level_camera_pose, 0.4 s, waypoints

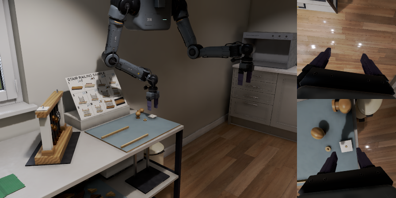R 33 609 1745, 0 100 0, 67 0 75, 60. L 614 372 1568, 0 100 0, 74 0 67, 94. Camera 698, 0 30 95, 100 0 0
R508652686500600500567500575060 L654593642500600500574500567094

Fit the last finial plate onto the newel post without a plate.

R508667686501600500566499575060
